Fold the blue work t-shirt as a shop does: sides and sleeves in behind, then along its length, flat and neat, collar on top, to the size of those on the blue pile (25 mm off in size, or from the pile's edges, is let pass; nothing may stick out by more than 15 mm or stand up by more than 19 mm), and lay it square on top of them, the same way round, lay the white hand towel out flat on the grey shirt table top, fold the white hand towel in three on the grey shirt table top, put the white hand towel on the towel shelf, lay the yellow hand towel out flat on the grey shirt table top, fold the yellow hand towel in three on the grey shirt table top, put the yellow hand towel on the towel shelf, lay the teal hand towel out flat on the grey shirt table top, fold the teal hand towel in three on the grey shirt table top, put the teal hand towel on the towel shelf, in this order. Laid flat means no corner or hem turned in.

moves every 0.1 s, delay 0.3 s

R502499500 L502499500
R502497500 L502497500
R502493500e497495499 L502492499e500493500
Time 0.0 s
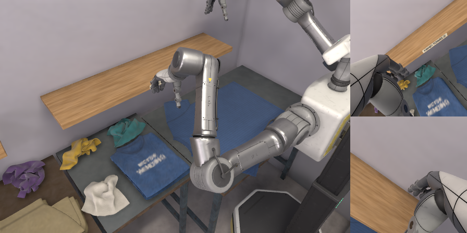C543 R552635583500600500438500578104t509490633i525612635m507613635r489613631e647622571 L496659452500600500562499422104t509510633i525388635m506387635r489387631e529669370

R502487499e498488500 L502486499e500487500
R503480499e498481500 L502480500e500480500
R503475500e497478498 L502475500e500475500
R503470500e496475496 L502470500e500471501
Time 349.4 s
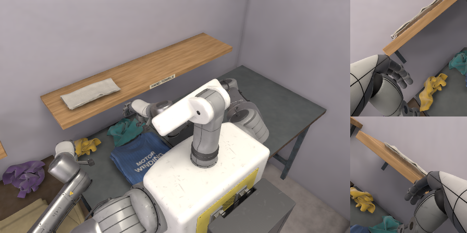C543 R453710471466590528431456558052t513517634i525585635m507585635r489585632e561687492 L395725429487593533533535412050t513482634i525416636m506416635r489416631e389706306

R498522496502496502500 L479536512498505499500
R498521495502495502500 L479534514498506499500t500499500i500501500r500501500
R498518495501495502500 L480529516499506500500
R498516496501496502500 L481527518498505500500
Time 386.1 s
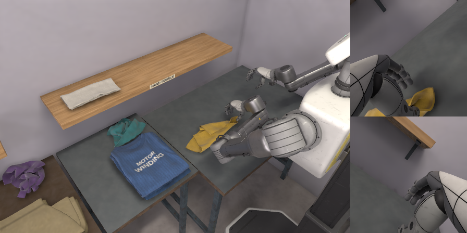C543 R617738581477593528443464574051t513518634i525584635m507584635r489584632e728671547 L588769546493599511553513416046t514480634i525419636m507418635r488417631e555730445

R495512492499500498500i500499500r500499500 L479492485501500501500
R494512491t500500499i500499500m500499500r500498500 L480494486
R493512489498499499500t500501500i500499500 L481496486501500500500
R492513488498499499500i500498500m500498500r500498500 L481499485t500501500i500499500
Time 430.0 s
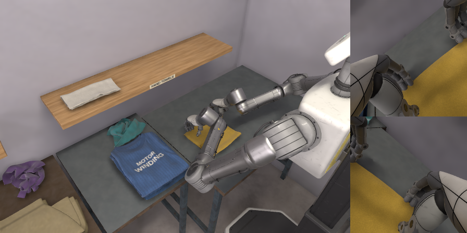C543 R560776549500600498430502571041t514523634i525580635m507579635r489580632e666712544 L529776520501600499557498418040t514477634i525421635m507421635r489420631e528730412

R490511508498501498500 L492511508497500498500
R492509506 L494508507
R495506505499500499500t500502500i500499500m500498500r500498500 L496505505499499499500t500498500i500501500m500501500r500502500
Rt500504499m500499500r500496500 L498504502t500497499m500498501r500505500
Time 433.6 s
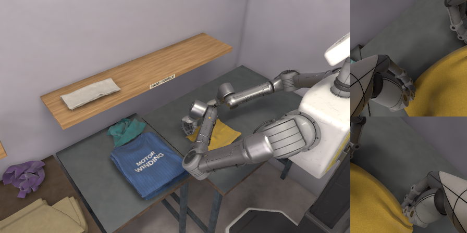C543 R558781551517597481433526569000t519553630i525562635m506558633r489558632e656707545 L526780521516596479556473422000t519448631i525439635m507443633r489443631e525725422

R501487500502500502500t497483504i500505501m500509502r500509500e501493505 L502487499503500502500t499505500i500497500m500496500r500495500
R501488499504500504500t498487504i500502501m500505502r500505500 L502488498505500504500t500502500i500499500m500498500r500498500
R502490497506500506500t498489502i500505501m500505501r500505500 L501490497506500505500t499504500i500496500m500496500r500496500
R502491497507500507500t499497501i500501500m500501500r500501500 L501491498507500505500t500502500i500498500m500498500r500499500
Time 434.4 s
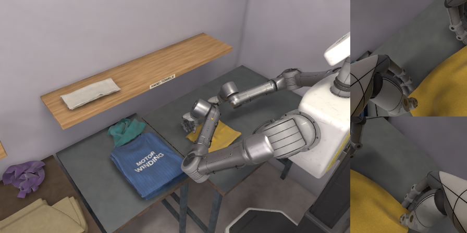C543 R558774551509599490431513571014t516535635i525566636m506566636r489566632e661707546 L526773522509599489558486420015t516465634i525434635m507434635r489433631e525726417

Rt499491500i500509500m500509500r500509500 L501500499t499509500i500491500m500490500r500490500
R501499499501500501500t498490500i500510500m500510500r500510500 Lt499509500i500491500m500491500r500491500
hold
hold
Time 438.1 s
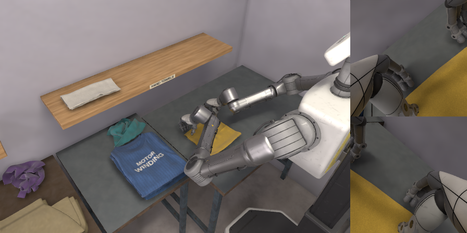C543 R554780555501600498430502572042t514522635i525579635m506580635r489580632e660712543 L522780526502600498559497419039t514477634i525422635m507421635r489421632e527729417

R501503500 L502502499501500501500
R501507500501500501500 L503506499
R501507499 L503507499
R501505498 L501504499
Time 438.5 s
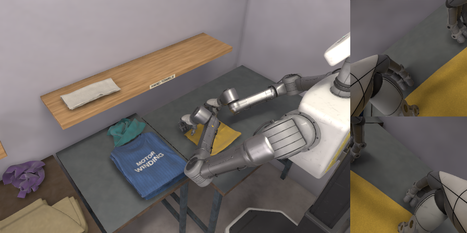C543 R554781555501600498430502572042t514522635i525579635m506580635r489580632e660712543 L522781526501600499559498419040t514477634i525421635m507421635r489420632e527729416

R500503499t500500499e496498500 L500502499
R500503499 L500502499
hold
Rt500501500
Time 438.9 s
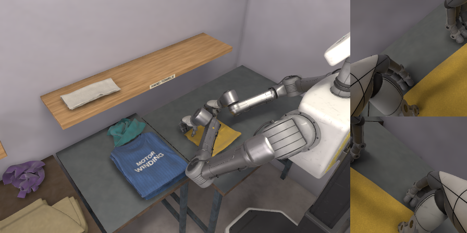C543 R554783555500600499430501572042t514522634i525579635m506580635r489580632e660713542 L523783526501600499559499419040t514477634i525421635m507421635r489420632e529730416

Lt500501501
hold
R501502499i500499500m500498500r500498500 Lt500499500i500501500m500502500r500502500
R502503498i499500500m501500500r500497500 L501502498t500496500m500501500r500505500
R502503497t500506500i500497500m500499500r500494500 L502502498t501492499i499504500m500502500r500506500
R502503497t500500501i500499500m500499500r500498500 L502502497t500498500i500502500m500502500r500501500
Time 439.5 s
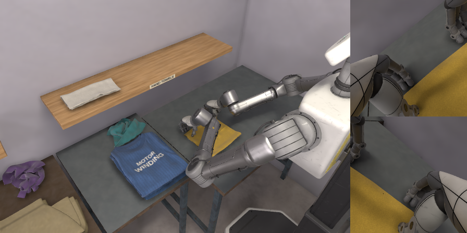C543 R554783555500600499430501572042t514521634i525579635m506579635r489580632e660713542 L523783526501600499559498419040t514477634i525421635m507421635r489421632e529730416

R502503497t500502500i500496500m500495500r500498500 Lt500495499i500502500r500502500
R501503497t501504500i500496500 L501502498t501487497i499506499m500504499r500503500
R501503497i500498500m500499500r500497500 Lt502478494i499511497m500506498
R501502496t501512498i500495499m500498499r500496500 L501502498t502478494i499510497m500506498r500503500
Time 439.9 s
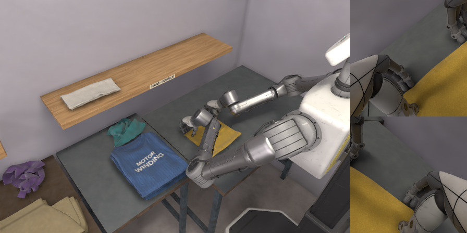C543 R555783555500600499430501572036t514524634i525577635m506577635r489576632e660713542 L524783525501600499559498419034t515474634i525424635m507424635r489425632e529730416

R502502496t502521495i499490497m500495498r500496500 L502501498t501486496i500507498m500505499r500503500
R502502497500500500500t502522494i499489497m500494498 L502500497500500500500t499494499i500504500m500504500r500503500
R501502498t501517495i499492498m500495499r500498500 L502500497t499495499i500505500m500504500r500503500e497498500
R501501498t500509497i500495499m500496499r500497500 L502500497t499494499i499506499m500504500r500504500
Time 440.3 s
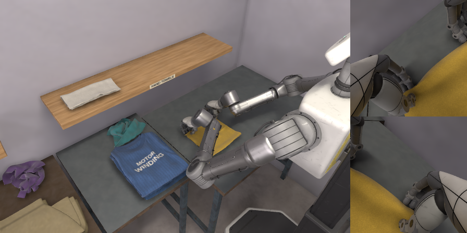C543 R555783554500600499430501572022t516533633i524569634m507572634r489571632e661713542 L524784525501600499559499419005t518454629i524435632m507431633r489429632e529730415

R502500497499500500500t499507498i500495499m500497500r500496500 L502500497499500499500t499493498i499507498m500504499r500504500
Rt499507498m500497500 L503500497t499492497i499508498m500504499r500504500
R502500498499500499500t499507498i499494499m500497500r500497500 L502501498499500499500t499493497m500504499
R502500498t499508498i499493499m500496500r500497500 L502501498499500499500t500492497i499509498r500502500
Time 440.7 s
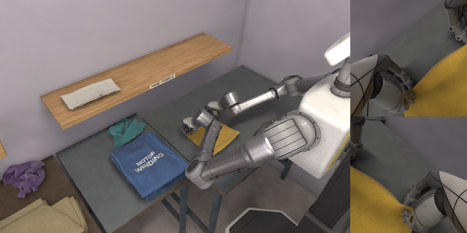C543 R556784553500600498430502572004t518546629i524564633m507567633r489568632e661714542 L525784524501600499559498419001t518452630i524435634m507434634r489434632e528730415

R502500498499501498500t500508497i499492498 L502501497t500491497m499504499
R503501498t500509497i499491498m500495499r500497500 L502501497498500499500t500491497i499510497m499505499r500502500
R503501498498500498500t500510496i499490497 L503501497498500499500t500490496
R504502498t500510496r500498500 L503501497498500499500t500490496i499511497m500505499r500502500
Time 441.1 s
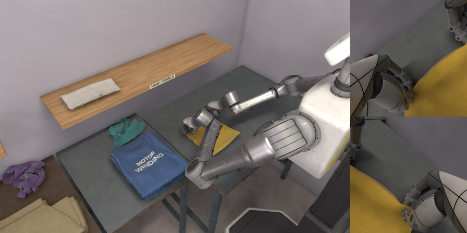C543 R556783553502600497431503572002t518546630i524564634m507565634r489564632e661713542 L525783523503600498559497419001t518452630i524436634m506435634r489437632e528730415

R504502497498500498500t500511496i499490497m499495499r500498500 L503501496498500498500t500489496m500505498
R504502497498500498500t500511496 L502501497497500498500t500489495
R503502498498500497500t500512496i499489497 L502501497497500498500t500488495i499511496m500506498r500501500
R503502498t500512495m500495498r500499500 Lt500488495
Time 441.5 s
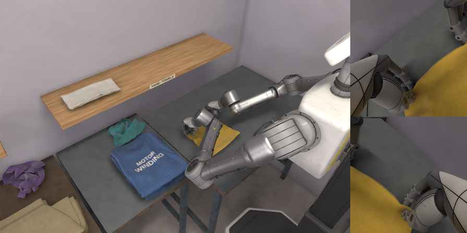C543 R557783552503600495431506572001t518546631i524563634m507564634r489561632e661713543 L526783522504600495559494419000t518453631i524436635m506437635r489439632e528730415

Rt501513495r500498500 L501501499t500488495
R502500498t501513495i498488496m500494498 L501499499t500488495i499511496r500501500
R502497499t501513495 L501496498t500487495
R503494498t501514495 L501492497t500487495
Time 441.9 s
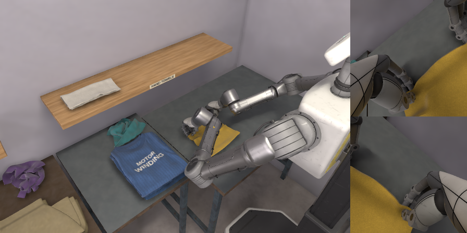C543 R557783552505600493431508572001t518546631i525563635m506563635r489559632e661712543 L526783522506600493559491420000t518453631i524437635m506437635r489440632e527729416

R503491497t501515494r500499500 L502489497t500487495i498511496
R502493497t501515494i498488495m500494497 L502492497t501487495
Rt501515494 Lt501487495i498512496
Rt501515494 Lt501487495r500501500
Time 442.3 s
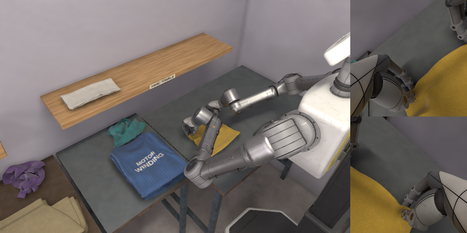C543 R558781552506600493431509572000t518546632i524563635m506562635r489558632e661711544 L526781521506600493559491420000t518452631i525437635m506437635r489441632e527729415

Rt501515494 L500499500t501487495m500507498
Rt501515494 Lt501487494m500507497
Rt501515494 Lt501486494i498513495r500501500
Rt501515494 Lt501486494m500507497
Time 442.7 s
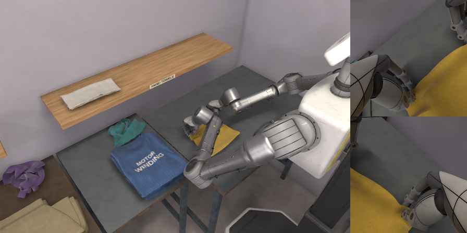C543 R558781551506600493431509572000t518546632i524563635m507562635r489558632e661711544 L527780521506600493559490420000t518453632i525437635m506437635r489442632e527729415

Rt501515494 L501498499t501486494
Rt501515494 Lt501486494
Rt501515494 Lt501486494
Rt501515494 Lt501486494
Rt501515494 Lt501486494
R501497498t501515494 L501498499t501486494
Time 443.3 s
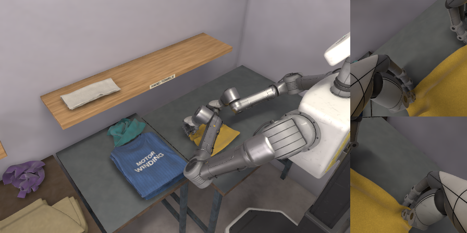C543 R558781551506600493431509572000t518546632i524563635m507562635r489558632e661711544 L527780521506600493559490420000t518453632i524437635m506437635r489443632e527729415

R502494497500500501500t501515494 L502495498t501486494
R504492496501500501500t501515494 L503492496501500501500t501486494
R505490495502500502500t501515494r500499500 L505490495502500502500t501486494
R505489494502500502500t501515494 L506489494502500502500t501486494
R506488493502500502500t501515493i499487495 L507488493502500502500t501486494
R507487491502500502500t501514493e506497503 L507488492502500502500t501486494
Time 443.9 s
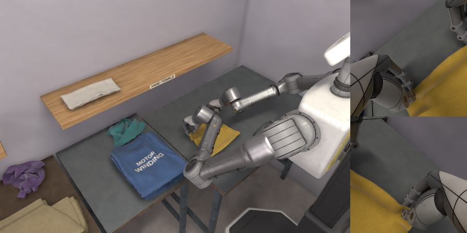C543 R559779550505600494431508572000t518546632i524563635m507562635r489558632e663711544 L527778520505600494559492420000t518453632i524437635m506437635r489443632e526729413

R507487490502500502500t501514494 L508487490503500502500t501486494
R509486490503500502500t501515494 L510485489503500502500t501486494
R510486488503500503500t501515494 L512485488503500502500t501486494
R512486486503500503500t501515494 L513486487503501502500t501486494e499501490
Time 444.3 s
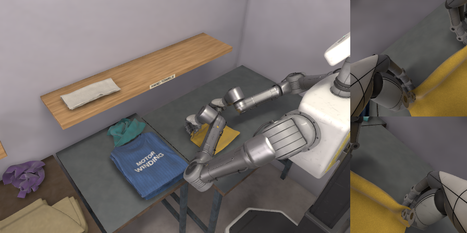C543 R561774548502600497431503572000t518546632i525562635m507562635r489557632e667710545 L530773517502600497559496419000t518453632i524437635m506437635r489443632e526730410

R513489485503500503500t501514494 L514488486503501503500t501486494e500501489
R513491485503500503500t501514494 L514491484503500503500t501486494e502504488
R514494484503500502500t501514494 L516494484503500502500t501486494e505506488
R515497483502500502500t501514494 L516496485503500502500t501486494
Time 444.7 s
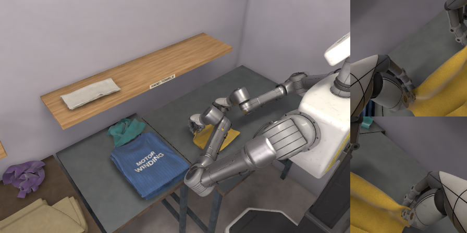C543 R565768543497600501431497572000t518546632i525563635m507562635r489557632e672711545 L534767513499600502558502419000t518453632i524437635m506437635r489443632e527731405

R514498484503500503500t501514494 L515498486503500502500t501486494
R514501484503499503500t501514494 L514501485504500503500t501486494
R515503485503500503500t501514494 L513504483504500503500t501486494
R515505486503500503500t501514494e513507494 L512507483503500502500t501486494
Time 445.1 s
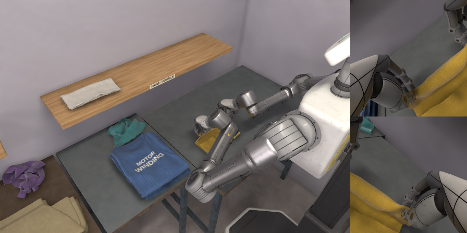C543 R571766537494600505431492572000t518547632i525563635m507562635r489557632e678714543 L540765507496600507558508419000t518452632i524437635m506437635r489443632e529734399

R514507487503500503500t501514494e512506494 L512508486503500502500t501486494
R511508488503500503500t501514494 L511510488503500502500t501486494
R510510489502500502500t501514494 L511511489503500502500t501486494
R508510491502500502500t501514494 L509512490503500502500t501486494e507504488
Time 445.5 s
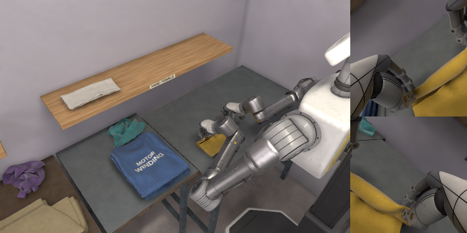C543 R576768531489599510431485571000t518547632i525563635m507562635r489557632e683718540 L545767501492599512558514420000t518452632i524437635m506437636r489443632e533737392

R507510492502500502500t501514494 L508512491503500502500t501486494e505503489
R506510493502500502500t501514494 L506511492502500502500t501486494
R506510493502500502500t501514494 L505510493502500502500t501486494
R505508494502500502500t501514494 L504508495t501486494
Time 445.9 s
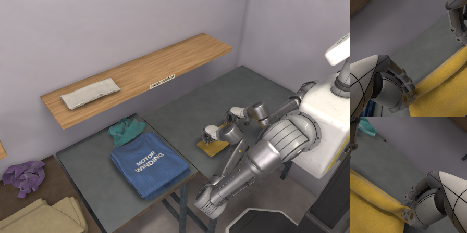C543 R580772528486598513432481571000t518547632i525563635m507562635r489557632e687721537 L549771497489598516558519421000t518452632i524437635m506437636r489443632e536739386

R504506495502500502500t501514494 L503508496502500501500t501486494
R502504497t501514494 L503506497t501486494
R501502498t501514494 Lt501486494
Rt501514494 Lt501486494
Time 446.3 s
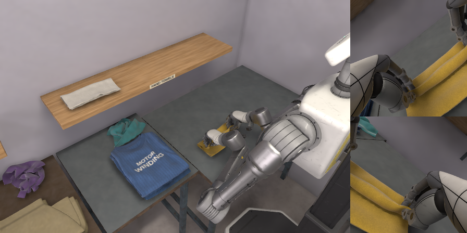C543 R582775525483597516433477570000t518547632i525563635m507562635r489557632e689724534 L551776495487597518557523421000t518452632i524437635m506437636r489443632e538740383

Rt501514494 L500499499t501486494
Rt501514494 Lt501486494
Rt501514494 Lt501486494
Rt501514494 Lt501487495
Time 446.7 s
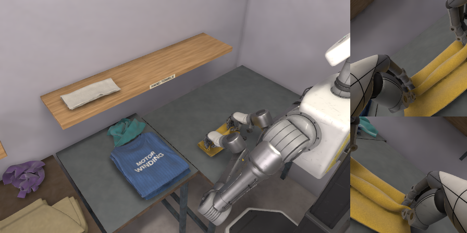C543 R582776525482597517433476570000t518547632i525563635m507562635r489557632e690724533 L551777494486597519557523421000t518452632i524437635m506437636r489443632e539740382

R501499499497500497500t500508497i498490497m500495498r500502500 L501498499496500498500t500492497i499510497m500505498r500498500
R502499499494500494500t499498501i499497499m500499500r500506500 L502497499493500495500t499502501i500504499m500501499r500495500
R502499499492500492500t498488502i499504500m500504500r500508499e491490511 L502497499491500493500t498513502i500497500m500496499r500491500
R501499499492500491500t498491502i500501500m500501500r500506500 L501499498491500493500t498510502i500499500m500499500r500495500
R500498498492499491500t498489501i500505500m500504500r500506500 L500499498490500493500t498511501i500495500m500496500r500495500
R500498497491499492500t499496501i500502500m500502500r500503500 L501498499490500493500t499504501i500498500m500498500r500498500e492495516
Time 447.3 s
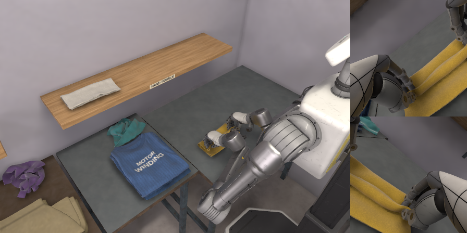C543 R583777524488599511432483571003t518544633i525563635m507563635r489561632e688722535 L552776494491599513558516420001t518455633i525437635m506437635r489439632e538739385

R501498498491500492500t499496500i500505500m500505500r500505500 L501498499490500493500t499505500i500495500m500495500r500495500e492495516
R501498499492500492500t500499500i500502500m500502500r500502500 L501498499491500494500t500501500i500498500m500498500r500498500e493496515
R501498499494500493500t499496500i500504500m500505500r500505500 L501499499492500494500t499504500i500495500m500496500r500495500
R501499498495500494500t500499500i500501500m500502500r500502500 L500498499494500495500t500501500i500498500m500498500r500498500
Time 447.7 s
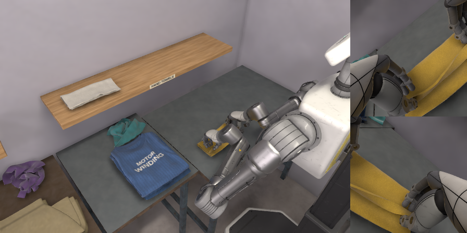C543 R583777523499600499430500572018t516533634i525567635m507567635r489567631e684719539 L552777493501600499559499419017t516467634i524433635m506433635r489433632e535738391

R501500498t499496500i500504500m500504500r500504500 L501500498t499504500i500496500m500495500r500495500
R502501498499500499500t499494500i500507500m500506500r500506500 L502501497t499507500i500494500m500493500r500493500
R504501495t498491500i500510500m500509500r500509500 L504501495t499509500i500491500m500491500r500491500
R505501494i500507500 L505500494
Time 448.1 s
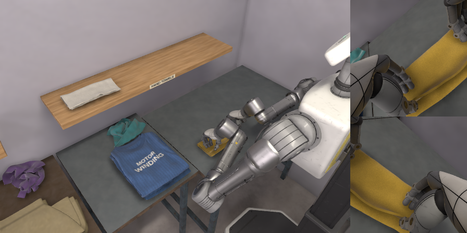C543 R584777523509599490431513571024t515531634i525570635m507571635r489572631e681717541 L552776492509599489558486420024t515469634i524429635m506429635r489428632e534737394

R506500493 L506500493
R507500493 L506500493
R507499492 L506499492
R506499492 L506499492
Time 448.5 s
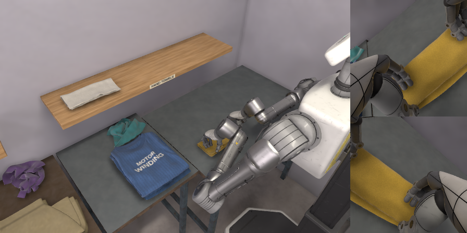C543 R585777521509599490431514571042t514522634i525580635m507580635r489581631e682718540 L554777490509599489558486420042t514478634i525420635m507420635r489419632e535738392

R506499492 L506499492
R506499492 L505499492
R506499492 L506498492
R506498492 L506498492
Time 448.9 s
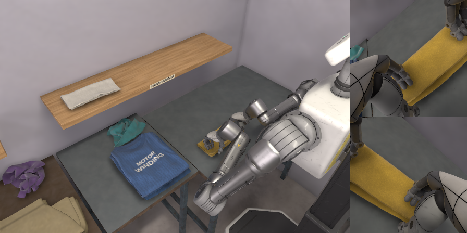C543 R588777518509599490431514571043t514521634i525581635m507581635r489581631e684719539 L556777487509599489558486420043t514479634i525419635m507419635r489419632e536739390

R506498492e502499501 L507498492
R507498493 L506498493499500500500
R506498493 L506498493
R505498493 L506498493
